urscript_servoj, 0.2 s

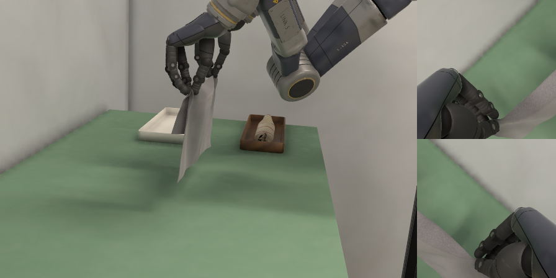R joints -32 50 -28 83 -8 -103 48, 475 136 1018, 3 0 -100, 100 8 3, 0, tips 15 38 125, 22 50 126, 4 48 126, -12 47 121, -27 49 109. L joints -7 48 52 105 -7 -111 -56, 483 348 1019, 2 0 -100, -99 16 -2, 0, tips 15 -36 125, 22 -50 126, 4 -48 126, -12 -47 121, -28 -49 110. Torso joints 622. Base. Camera 320 1248 1176, 13 -95 -27, -99 -15 5
servoj([-0.5518, 0.8683, -0.4969, 1.4404, -0.1445, -1.7957, 0.8338]) # right
rq_move(255) # right
set_thumb([0.015, 0.038, 0.125]) # right
set_index([0.022, 0.050, 0.126]) # right
set_middle([0.004, 0.048, 0.126]) # right
set_ring([-0.012, 0.047, 0.121]) # right
set_little([-0.027, 0.049, 0.109]) # right
servoj([-0.1292, 0.8326, 0.9147, 1.8282, -0.1225, -1.9428, -0.9795]) # left
rq_move(255) # left
set_thumb([0.015, -0.036, 0.125]) # left
set_index([0.022, -0.050, 0.126]) # left
set_middle([0.004, -0.048, 0.126]) # left
set_ring([-0.012, -0.047, 0.121]) # left
set_little([-0.028, -0.049, 0.110]) # left
set_torso([0.622])
set_base([0.000, 0.000, 0.0000])

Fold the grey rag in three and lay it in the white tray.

servoj([-0.5604, 0.8737, -0.4996, 1.4316, -0.1469, -1.7962, 0.8392]) # right
set_thumb([0.016, 0.050, 0.121]) # right
set_index([0.021, 0.043, 0.124]) # right
set_middle([0.004, 0.044, 0.124]) # right
servoj([-0.1189, 0.8339, 0.9187, 1.8246, -0.1177, -1.9453, -0.9863]) # left
set_thumb([0.016, -0.050, 0.121]) # left
set_index([0.021, -0.043, 0.123]) # left
set_middle([0.005, -0.044, 0.124]) # left
set_base([0.011, -0.037, -0.0015])
